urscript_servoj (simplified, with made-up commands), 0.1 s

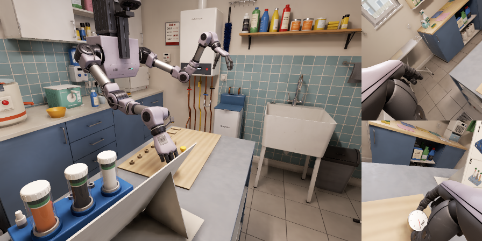R joints 43 -3 48 -10 -55 38, 724 -250 63, 9 24 -97, 88 -48 -4, 20, tips 13 22 124, 22 69 125, 5 44 68, -11 40 60, -27 38 55. L joints 57 26 95 27 -115 2, 592 425 424, 0 0 -100, -100 0 0, 96, tips 15 12 123, 26 -105 124, 5 -106 125, -16 -106 122, -40 -102 103. Torso joints 795. Base. Camera 1161 -788 496, -57 75 -33, 80 60 1
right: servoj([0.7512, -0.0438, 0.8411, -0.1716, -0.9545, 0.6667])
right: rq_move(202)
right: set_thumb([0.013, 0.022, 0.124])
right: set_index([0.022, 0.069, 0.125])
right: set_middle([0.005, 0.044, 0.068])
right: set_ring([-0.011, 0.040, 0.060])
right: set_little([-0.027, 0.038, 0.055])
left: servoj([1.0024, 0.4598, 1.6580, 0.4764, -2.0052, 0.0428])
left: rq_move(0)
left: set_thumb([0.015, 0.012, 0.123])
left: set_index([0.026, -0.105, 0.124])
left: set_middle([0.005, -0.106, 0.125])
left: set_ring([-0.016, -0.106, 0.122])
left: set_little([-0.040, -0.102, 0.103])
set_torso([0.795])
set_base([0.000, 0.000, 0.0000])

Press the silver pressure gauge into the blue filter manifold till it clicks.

right: servoj([0.7245, -0.0110, 1.0309, -0.1255, -1.1141, 0.6255])
right: rq_move(241)
right: set_thumb([0.017, 0.041, 0.120])
right: set_index([0.021, 0.049, 0.119])
right: set_middle([0.005, 0.044, 0.065])
right: set_ring([-0.011, 0.041, 0.057])
right: set_little([-0.027, 0.039, 0.053])
left: servoj([1.0017, 0.4595, 1.6588, 0.4762, -2.0053, 0.0433])
set_base([0.000, 0.000, 0.0003])
